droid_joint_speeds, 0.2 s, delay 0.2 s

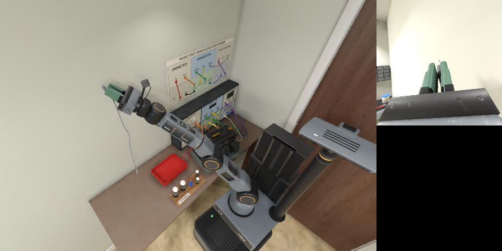R joints 49 35 21 101 9 78, 489 -449 671, 64 -51 58, -67 -74 9, 10. Torso joints 365. Base. Camera 615 190 1039, -45 -58 -68, -80 60 1

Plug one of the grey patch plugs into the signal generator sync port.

[0.00, 0.00, 0.00, 0.00, 0.00, 0.00, 1.00, 0.000, 0.000, 0.000, 0.00]
